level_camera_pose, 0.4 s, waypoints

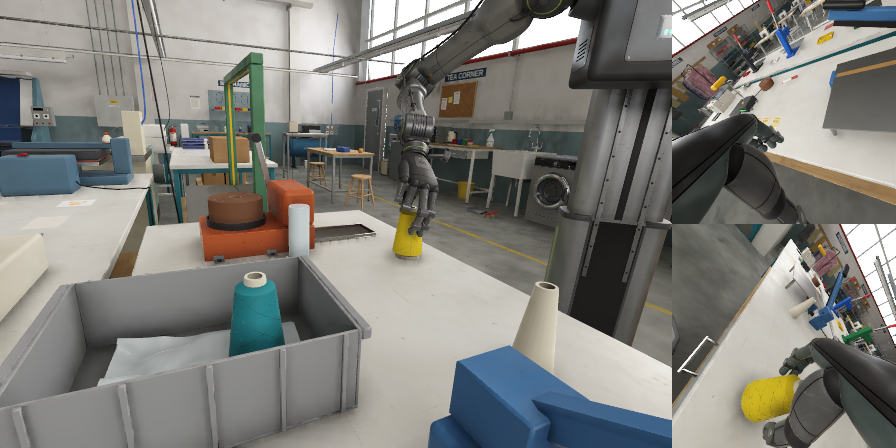R 182 220 787, -26 97 -4, 15 0 -99, 74, tips 18 10 148, 28 101 149, 7 102 149, -12 48 78, -25 47 71. L 702 72 35, 0 100 0, 37 0 93, 114, tips 18 13 147, 25 -124 148, 5 -124 149, -15 -125 145, -33 -123 122. Camera 303, 1 28 96, 100 -3 0
R545555447474597496515500401074t500500500i500500500m500500500r500500500l500500500 L675518259500600500537500593114t500500500i500500500m500500500r500500500l500500500

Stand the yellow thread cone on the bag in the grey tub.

R545555447475597496514500401062t500506500i500494500m500494500
